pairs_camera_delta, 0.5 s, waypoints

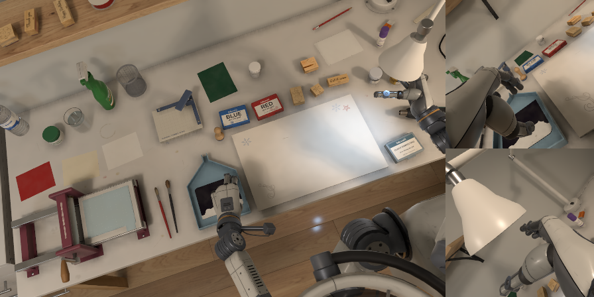R 432 -192 989, -91 -37 19, 41 -88 25, 96, tips 15 -12 123, 21 106 124, 4 106 125, -13 107 122, -28 104 102. L 37 134 1103, 13 1 99, 20 98 -3, 61, tips 15 -9 124, 23 -85 125, 6 -85 125, -10 -40 66, -22 -39 59. Camera 1171, -14 -37 -92

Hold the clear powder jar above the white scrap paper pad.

R: position x=+0 y=+0 z=+1 | L: position x=+18 y=-189 z=+33 rotation rx=+5.6 ry=+14.2 rz=-28.8 grip=+6 thumb thumb_x=+0 thumb_y=+3 thumb_z=+0 index index_x=+0 index_y=-3 index_z=+0 middle middle_x=+0 middle_y=-3 middle_z=+0 ring ring_x=+0 ring_y=+0 ring_z=+0 little little_x=+0 little_y=+0 little_z=+0
